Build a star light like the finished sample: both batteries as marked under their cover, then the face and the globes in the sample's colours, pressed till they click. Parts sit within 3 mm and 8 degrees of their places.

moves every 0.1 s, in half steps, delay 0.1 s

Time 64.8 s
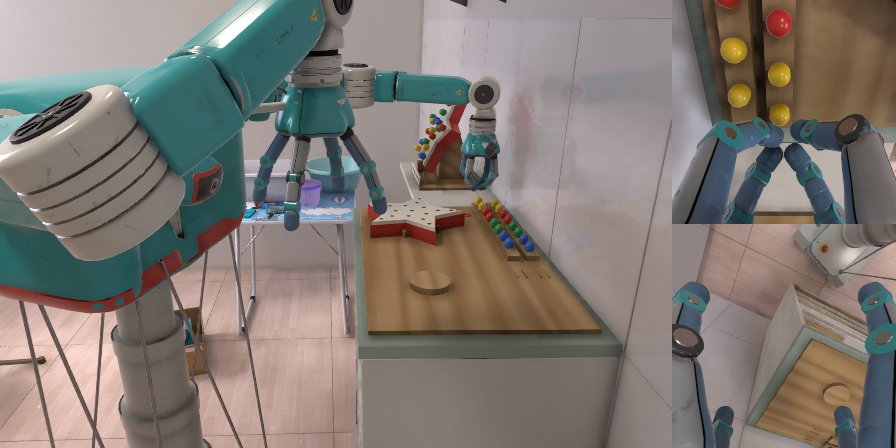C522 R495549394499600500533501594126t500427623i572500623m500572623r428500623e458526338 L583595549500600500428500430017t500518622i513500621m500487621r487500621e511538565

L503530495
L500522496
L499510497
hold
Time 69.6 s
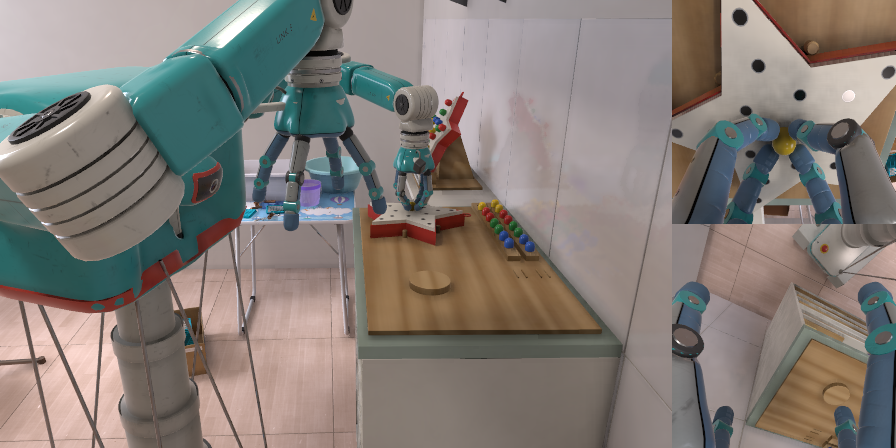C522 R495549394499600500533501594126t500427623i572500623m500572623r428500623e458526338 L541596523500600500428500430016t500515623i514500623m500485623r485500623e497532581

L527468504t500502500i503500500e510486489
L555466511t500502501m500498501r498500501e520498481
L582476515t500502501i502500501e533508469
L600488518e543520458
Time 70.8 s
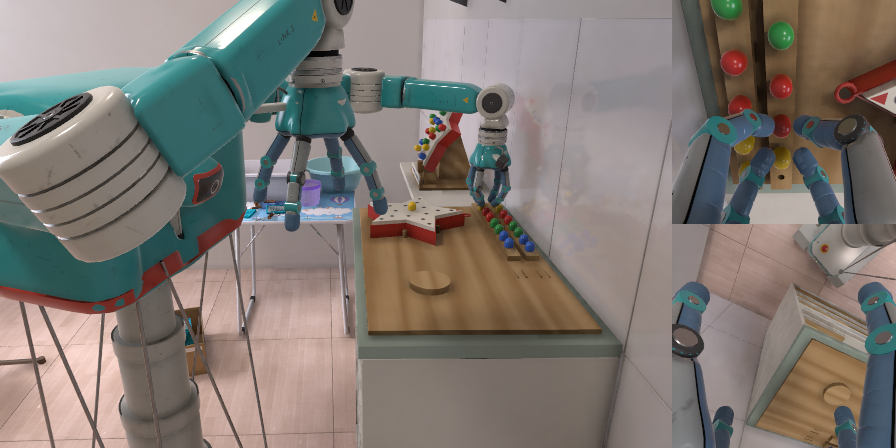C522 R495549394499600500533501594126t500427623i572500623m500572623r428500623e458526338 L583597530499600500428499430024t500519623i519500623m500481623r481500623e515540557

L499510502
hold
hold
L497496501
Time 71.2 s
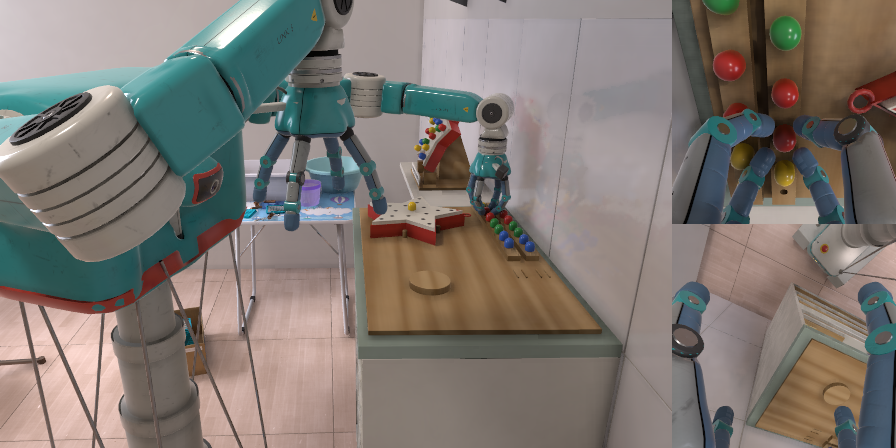C522 R495549394499600500533501594126t500427623i572500623m500572623r428500623e458526338 L583601530500600500428500430024t500519623i519500623m500481623r481500623e516542557

Lt500496500i496500500m500504500r504500500
L498498499t500490500i495500500m500505500r505500500
L498502499t500496500i495500500m500505500r505500500
Lt500495500i495500500m500505500r505500500
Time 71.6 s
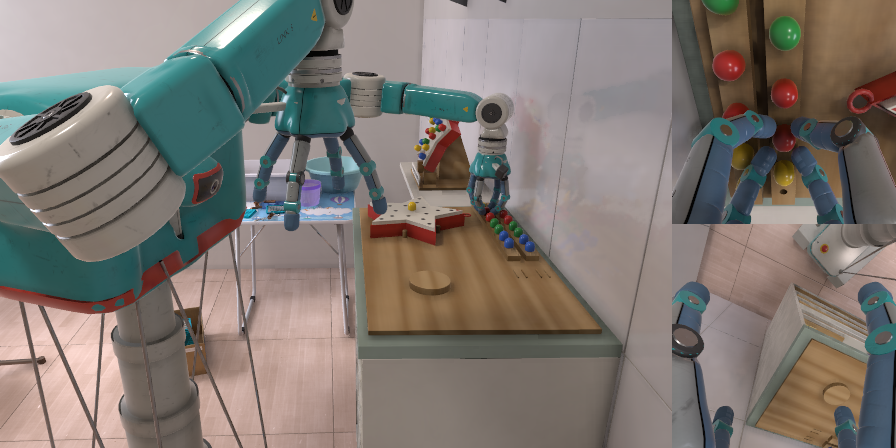C522 R495549394499600500533501594126t500427623i572500623m500572623r428500623e458526338 L583601530500600500428500430020t500517623i517500623m500482623r482500623e515542557

Lt500501500i495500500m500501500r505500500
Lt500497498i495500497m500505497r505500497
L497498501t500491495i488500493m500513493r512500493
L497488501t500487493i482500489m500519489r518500489
L497470501t500487493i481500489m500520489r519500489
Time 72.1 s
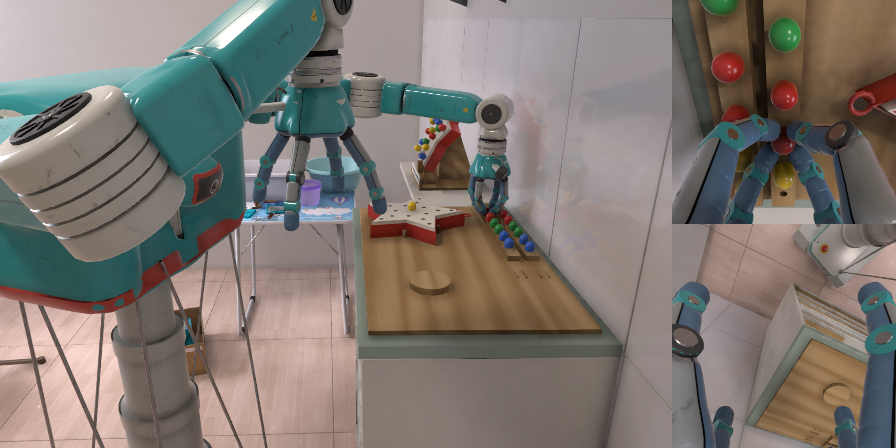C522 R495549394499600500533501594126t500427623i572500623m500572623r428500623e458526338 L583602530500600500428500430013t500512623i513500623m500486623r486500623e515542557

L490446502i482500489
L475430501m500519489
L444434501
L411450501500498500500
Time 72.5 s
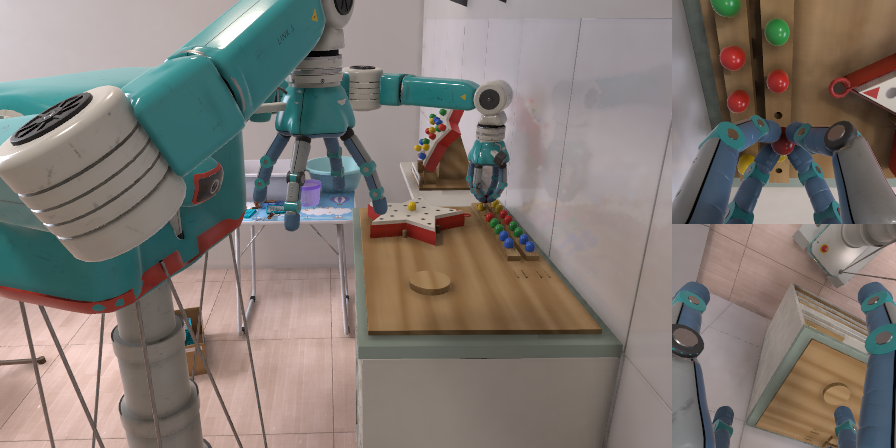C522 R495549394499600500533501594126t500427623i572500623m500572623r428500623e458526338 L581592530500600500428500430012t500511622i512500623m500486623r487500623e514537560

L392470503500496500500
L386486502499494502500
L387498503499494502500
L394500502499496502500
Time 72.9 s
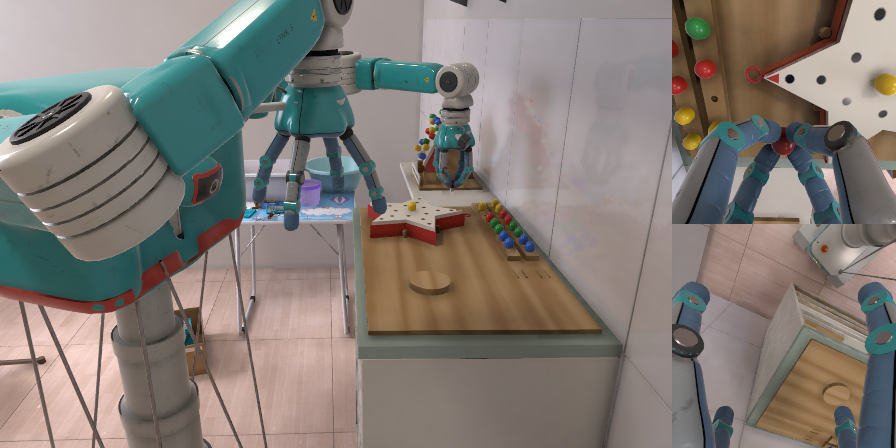C522 R495549394499600500533501594126t500427623i572500623m500572623r428500623e458526338 L560585530501600500430501429011t500511622i512500623m500486623r487500623e502531576

L412502502499496502500
L430506502
L455508500
L475508501
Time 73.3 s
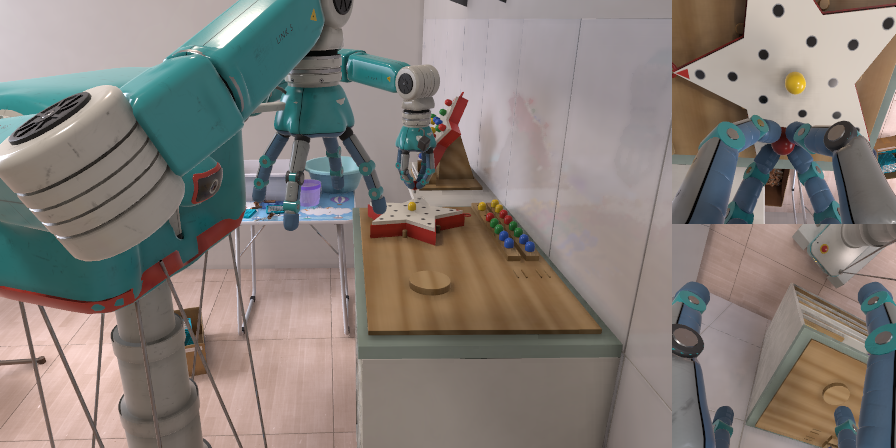C522 R495549394499600500533501594126t500427623i572500623m500572623r428500623e458526338 L543586531501600500432500427011t500511622i512500623m500486623r487500623e492526584

L488506501
hold
hold
L500496500
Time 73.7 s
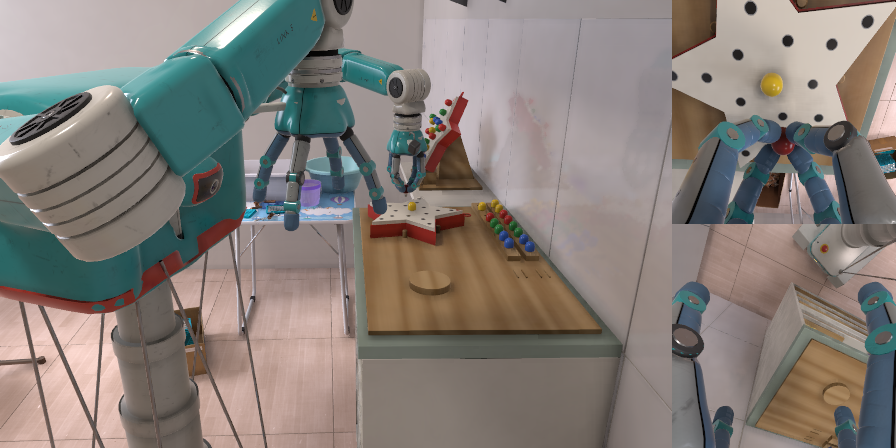C522 R495549394499600500533501594126t500427623i572500623m500572623r428500623e458526338 L538588531500600500432500427011t500511622i512500623m500486623r487500623e490525585

L500498500
L500508500
L498520499
L497526501
L499526502
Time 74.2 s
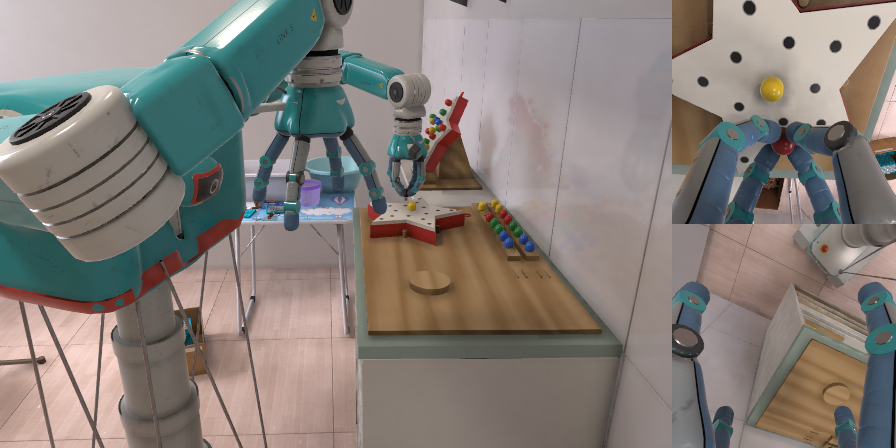C522 R495549394499600500533501594126t500427623i572500623m500572623r428500623e458526338 L538591531500600500432500427011t500511622i512500623m500486623r487500623e490526585

L500520500
L498514499
L499506502
hold
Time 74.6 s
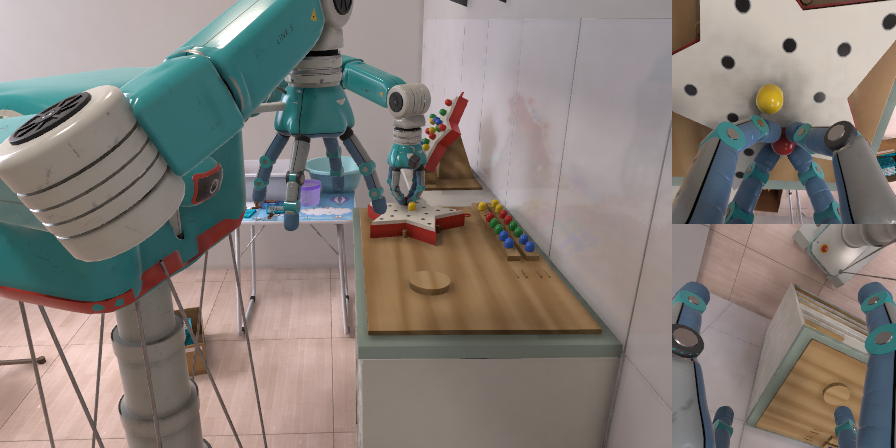C522 R495549394499600500533501594126t500427623i572500623m500572623r428500623e458526338 L538595531500600500432500427011t500511622i512500622m500486623r487500623e491528585

hold
L499498502t500494497i491500495m500510495r510500495
L499496502t500499500i499500500m500501500r501500500
Lt500501500i501500500m500499500r499500500
L499496502t500503500i502500500m500497500r497500500
L499488502t500504499i503500499m500497499r496500499
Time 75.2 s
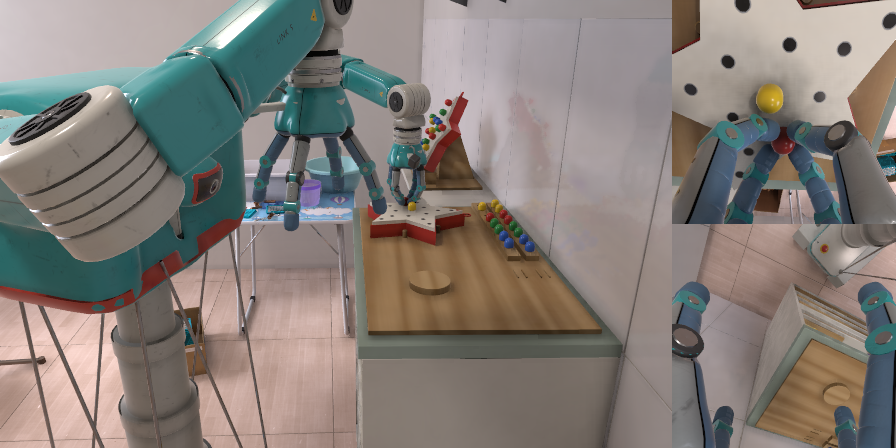C522 R495549394499600500533501594126t500427623i572500623m500572623r428500623e458526338 L538595531500600500432500427014t500513623i514500623m500485623r486500623e491528585

L503478499i503500500m500496500
L520470490t500503500i503500500m500498500
L541468480e531504477
L566476470500502500500i502500500e551512460
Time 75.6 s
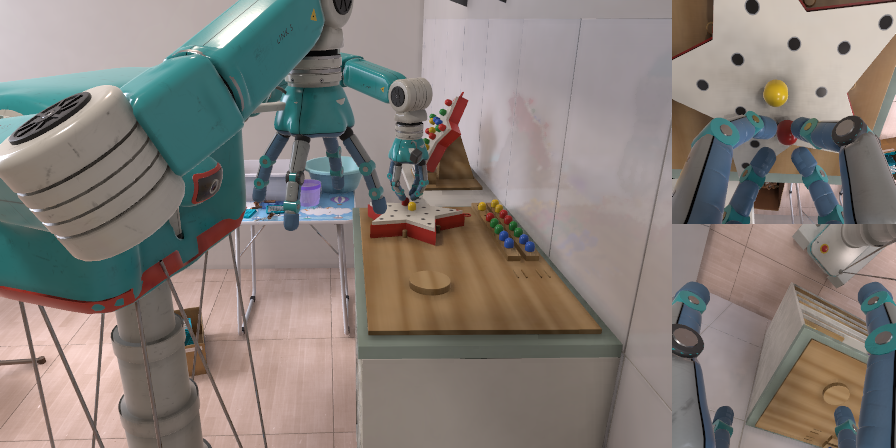C522 R495549394499600500533501594126t500427623i572500623m500572623r428500623e458526338 L539593531500600500432500427021t500517622i517500623m500482623r483500622e492528584

L586486464500504500500t500501500
L595494460500506500500m500499500r499500500
L595498460501506498500t500501500
L595500460501504498500
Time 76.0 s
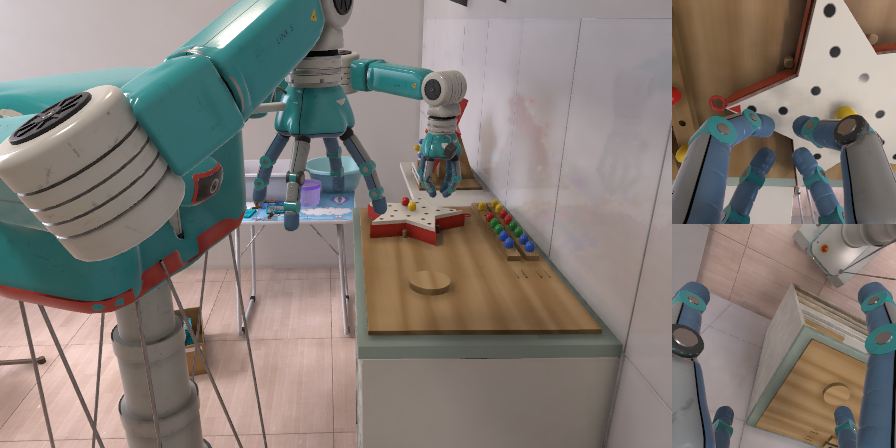C522 R495549394499600500533501594126t500427623i572500623m500572623r428500623e458526338 L555589524500600499431499428023t500518623i519500623m500481623r482500622e505532573

L593504461501504498500
L585518463
L570532470
L542542483
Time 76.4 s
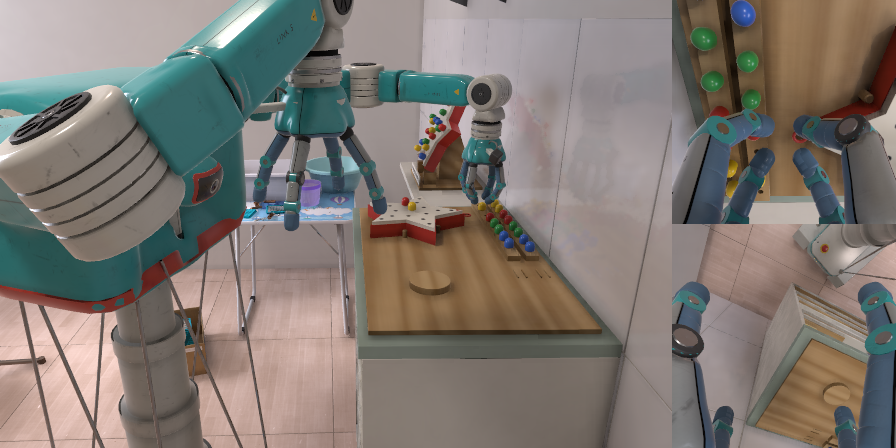C522 R495549394499600500533501594126t500427623i572500623m500572623r428500623e458526338 L577591514500600500428500430025t500519623i519500623m500481623r481500622e517537555

L516544494
L502536501
L499520502
L499508502
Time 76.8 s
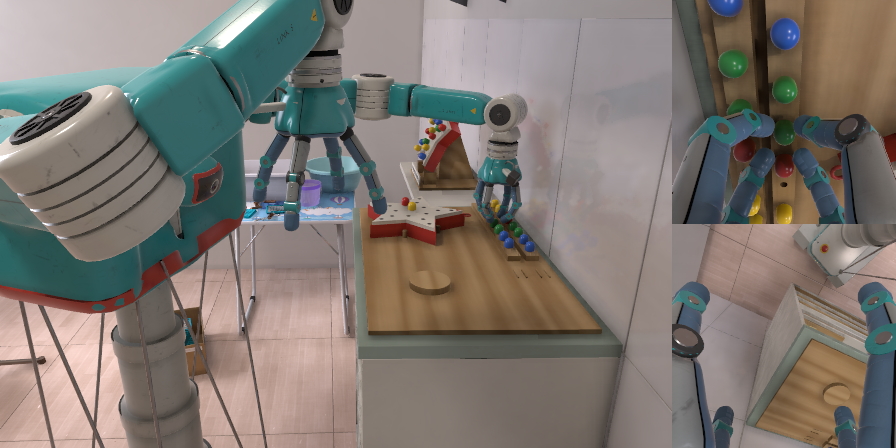C522 R495549394499600500533501594126t500427623i572500623m500572623r428500623e458526338 L583599512500600500428500430025t500519623i519500623m500481623r481500622e519542548

hold
hold
L497496501
Lt500497500i497500500m500504500r503500500
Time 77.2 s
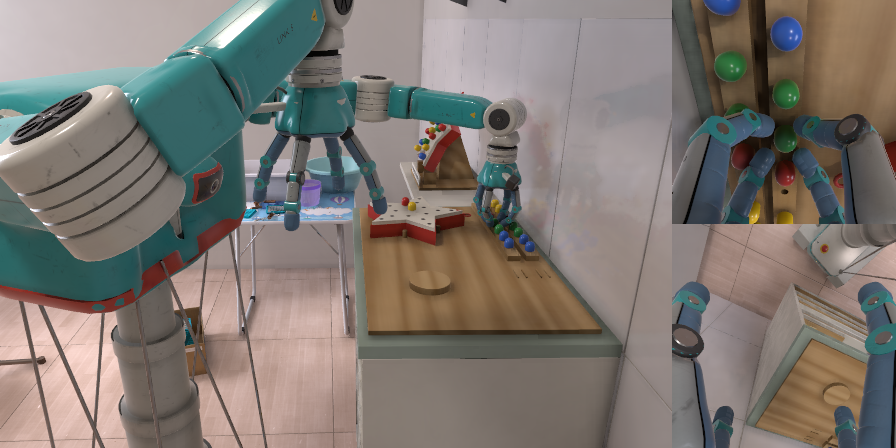C522 R495549394499600500533501594126t500427623i572500623m500572623r428500623e458526338 L583601512500600500428500430025t500519623i519500623m500481623r481500622e519543548

L497500501t500490500i490500500m500510500r510500500
L497502501t500497499i495500498m500505498r504500499
Lt500499500i498500500m500502500r501500500
Lt500497499i496500498m500505498r504500498
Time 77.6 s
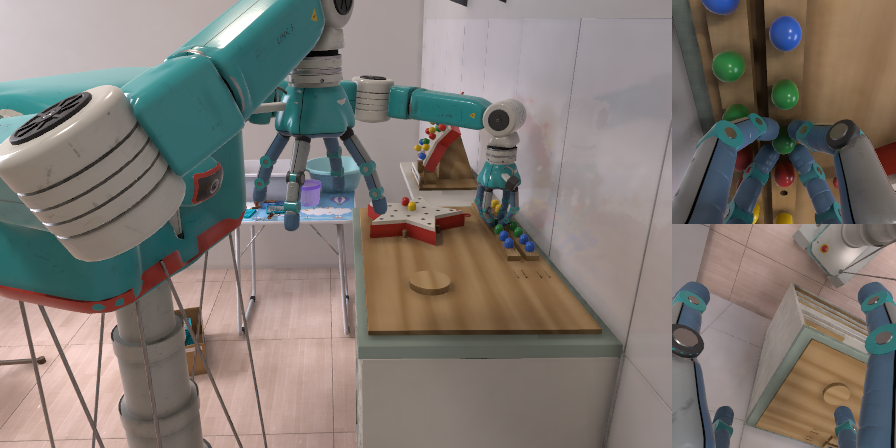C522 R495549394499600500533501594126t500427623i572500623m500572623r428500623e458526338 L583601512500600500428500430014t500514623i514500623m500486623r486500623e519543548

Lt500491497i488500495m500513495r512500495
L497496501t500487493i481500489m500519489r518500490
L497486501t500487493i481500489m500520489r518500490
L497474501
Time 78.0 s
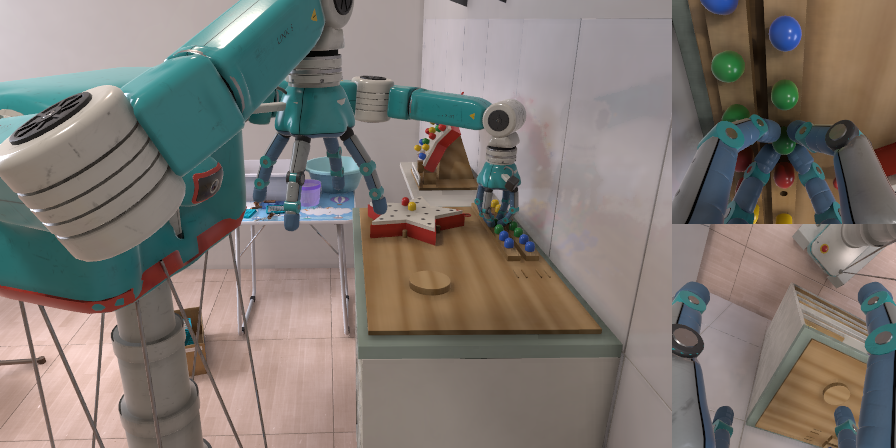C522 R495549394499600500533501594126t500427623i572500623m500572623r428500623e458526338 L583602512500600500428500430012t500513623i513500622m500487623r487500622e519543548

L493452501m500519489
L482436505
L453434510
L423446516499502502500
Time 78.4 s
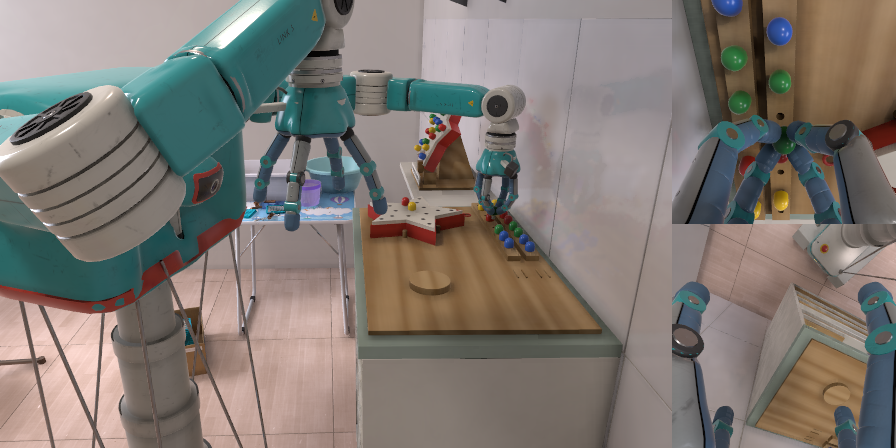C522 R495549394499600500533501594126t500427623i572500623m500572623r428500623e458526338 L581593512501600500428501430012t500512623i512500622m500487623r487500622e519539550

L403466522499506502500
L396482522500510500500
L391494523500514500500
L392498521499514502500
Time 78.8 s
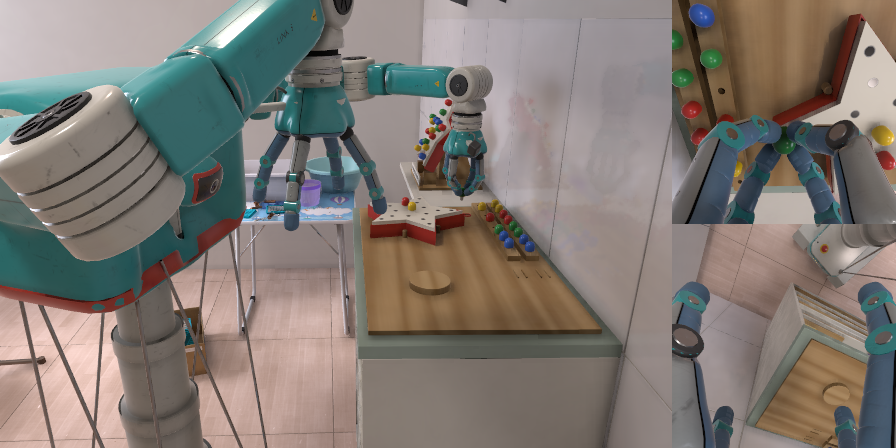C522 R495549394499600500533501594126t500427623i572500623m500572623r428500623e458526338 L563585516501600500425501433012t500512623i512500622m500487623r487500622e510533567

L398500522499512502500
L406500519499512502500
L421504517
L438506512499504502500
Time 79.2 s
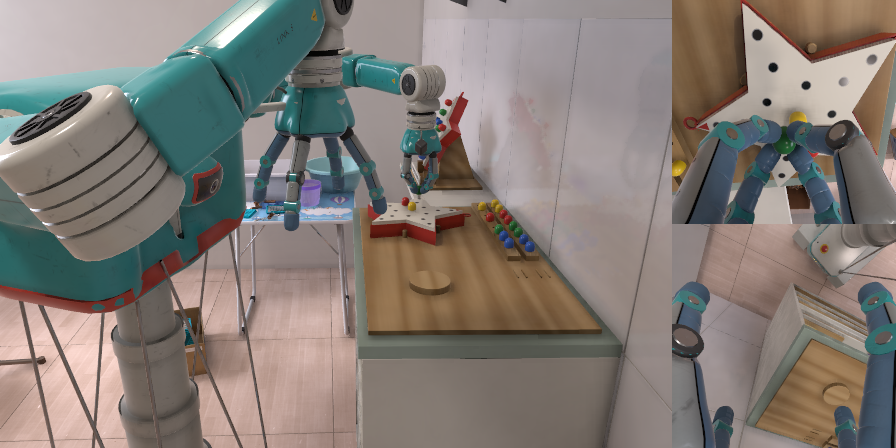C522 R495549394499600500533501594126t500427623i572500623m500572623r428500623e458526338 L541586521501600500419501441012t500512623i512500622m500487623r487500622e498529580

L461508508
L480508504
L492504503
hold
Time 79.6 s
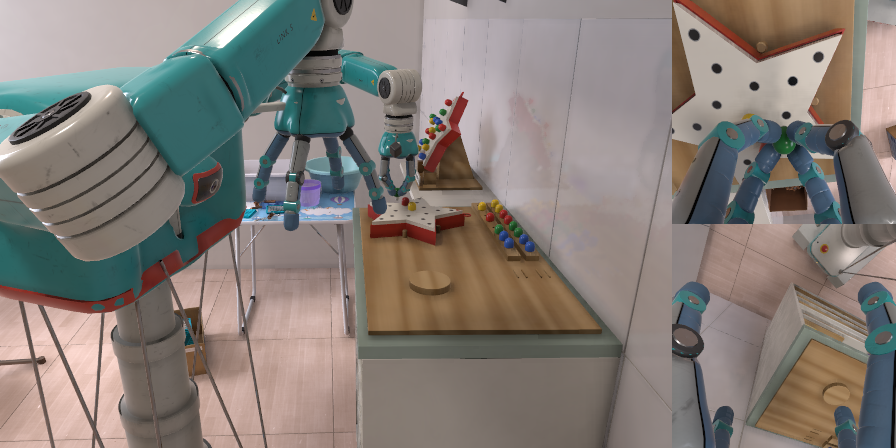C522 R495549394499600500533501594126t500427623i572500623m500572623r428500623e458526338 L532588523500600500418500442012t500512623i512500622m500487623r487500622e493526584

hold
hold
hold
hold
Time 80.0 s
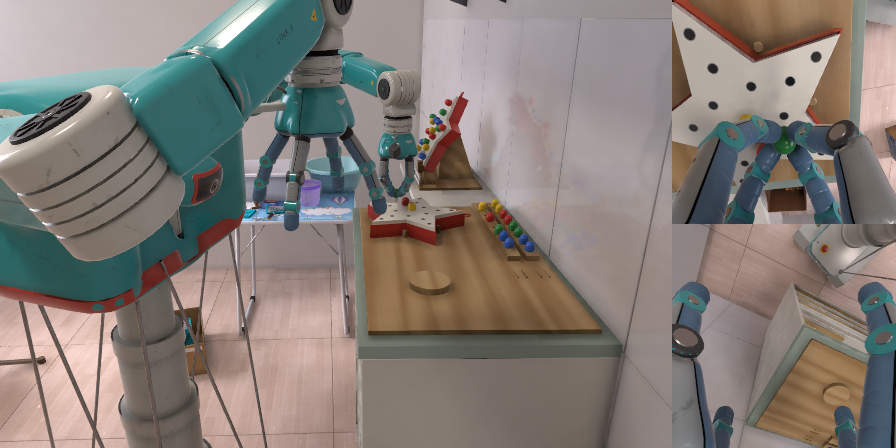C522 R495549394499600500533501594126t500427623i572500623m500572623r428500623e458526338 L532588523500600500418500442012t500512623i512500622m500487623r487500622e492526584

L500498500
hold
hold
Li483500490
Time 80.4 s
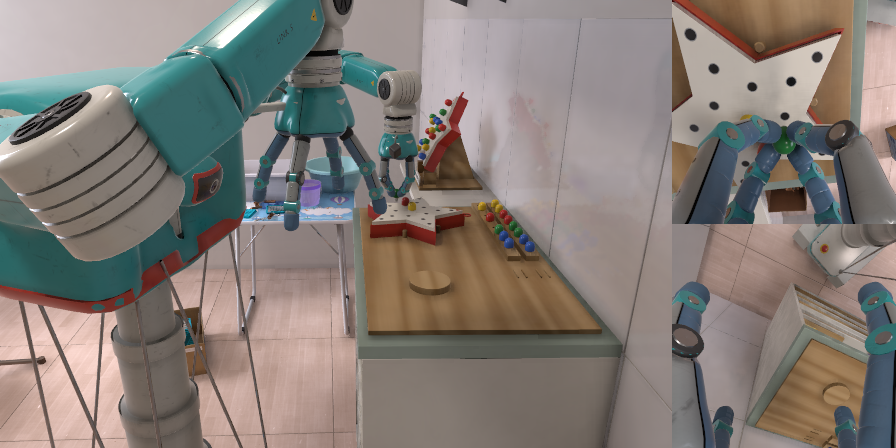C522 R495549394499600500533501594126t500427623i572500623m500572623r428500623e458526338 L532588523500600500418500442012t500512623i512500622m500487623r487500622e493526584

hold
L497500501
L497508501
L497518501
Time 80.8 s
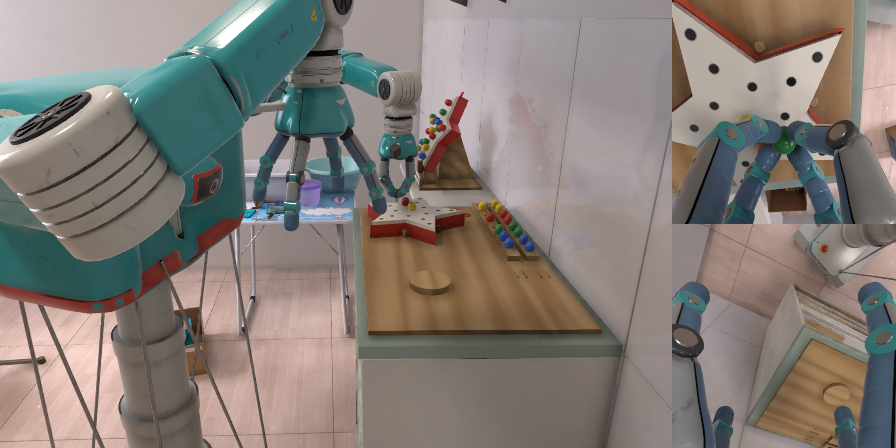C522 R495549394499600500533501594126t500427623i572500623m500572623r428500623e458526338 L532588523500600500418500442012t500512623i512500622m500487623r487500622e493526584

L497524501
L499526502
L499522502
L498514499
